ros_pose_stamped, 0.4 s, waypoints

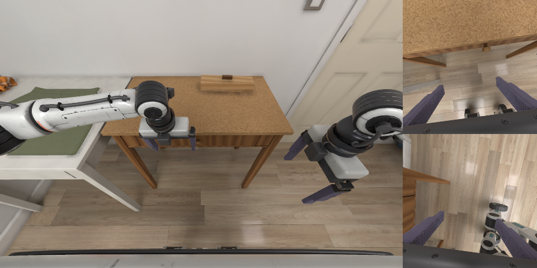R 325 -295 883, 0 0 -100, -100 0 0, 125. L 446 98 867, 22 -1 -98, 1 -100 1, 126. Base. Head 0 50. Camera 147 0 1300, 64 0 -77, 0 -100 0
right_pose: {position: {x: 0.3250, y: -0.2952, z: 0.8830}, orientation: {x: -0.708, y: 0.706, z: 0.001, w: 0.002}}
right_gripper: {position: 0.1250}
left_pose: {position: {x: 0.4462, y: 0.0984, z: 0.8670}, orientation: {x: 0.994, y: 0.004, z: 0.112, w: 0.004}}
left_gripper: {position: 0.1265}
base: {forward: 0.0000, left: 0.0000, turn_left: 0.000}
head: {pan: -0.001, tilt: 0.874}

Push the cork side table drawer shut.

right_pose: {position: {x: 0.3250, y: -0.2951, z: 0.8832}, orientation: {x: -0.707, y: 0.707, z: 0.002, w: 0.004}}
right_gripper: {position: 0.1280}
left_pose: {position: {x: 0.4252, y: 0.1316, z: 0.8786}, orientation: {x: 0.995, y: 0.006, z: 0.100, w: 0.003}}
left_gripper: {position: 0.1259}
base: {forward: 0.0005, left: 0.0000, turn_left: 0.000}
head: {pan: 0.002, tilt: 0.873}
